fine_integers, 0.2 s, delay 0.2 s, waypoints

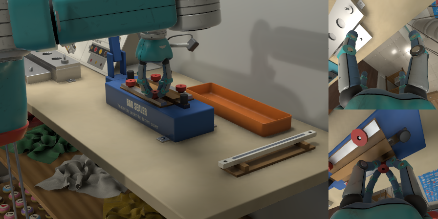R 455 -143 90, 0 0 -100, -99 -13 0, 20, tips 0 -16 123, 17 0 123, 0 17 124, -17 0 123. L 340 336 191, 0 0 -100, 0 -100 0, 126, tips 0 73 123, 73 0 123, 0 -73 123, -73 0 123. Camera -275 -1090 495, 58 73 -35, 78 -63 -2
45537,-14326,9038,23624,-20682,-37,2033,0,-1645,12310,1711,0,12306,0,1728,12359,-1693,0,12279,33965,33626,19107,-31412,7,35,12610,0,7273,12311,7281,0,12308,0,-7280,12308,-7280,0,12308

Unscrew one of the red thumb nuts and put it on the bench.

45541,-14353,9062,30593,-7202,18,544,0,-783,11910,659,0,11854,0,479,11809,-798,0,11883,33981,33625,19032,-31410,4,19,12610,0,7274,12311,7281,0,12308,0,-7281,12308,-7280,0,12308
